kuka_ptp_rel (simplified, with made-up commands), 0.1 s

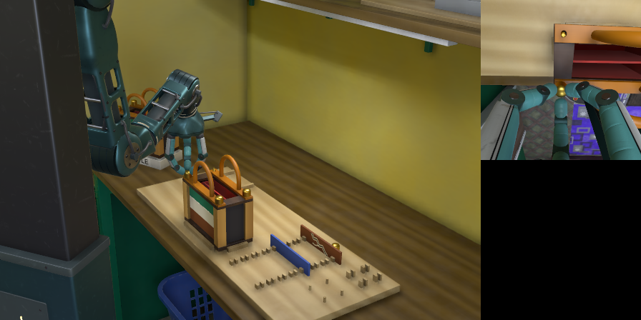R joints 5 3 110 19 -77 152, 448 2 173, -1 0 -100, -91 -42 1, 14, tips 0 -15 153, 13 8 152, -13 8 152. Torso joints 823. Base. Camera -844 -684 813, 85 36 -39, 38 -92 -1

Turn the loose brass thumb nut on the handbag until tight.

PTP_REL {A1 1.37, A2 2.44, A3 -2.99, A4 5.63, A5 -6.50, A6 -11.14}
GRIP(13.1)
